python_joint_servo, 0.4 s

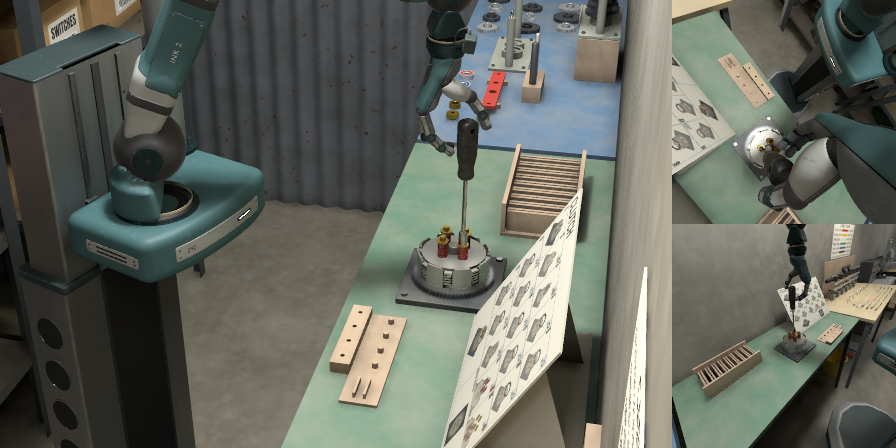R joints -39 15 94 71 -171, 463 299 297, 52 30 -80, -70 -39 -60, 55, tips 16 12 124, 24 82 126, 6 82 125. Torso joints 663. Base. Camera 1182 -1097 1041, -50 71 -50, 83 56 -2
arm.servo_j([-0.678, 0.263, 1.647, 1.233, -2.979])
arm.gripper.move(0.055)
arm.move_thumb(0.016, 0.012, 0.124)
arm.move_index(0.024, 0.082, 0.126)
arm.move_middle(0.006, 0.082, 0.125)
torso.move(0.663)
base.move(0.000, 0.000, 0.000)

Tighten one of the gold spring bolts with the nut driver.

arm.servo_j([-0.679, 0.265, 1.646, 1.232, -2.978])
arm.gripper.move(0.044)
arm.move_thumb(0.016, 0.018, 0.124)
arm.move_index(0.024, 0.077, 0.126)
arm.move_middle(0.007, 0.077, 0.125)
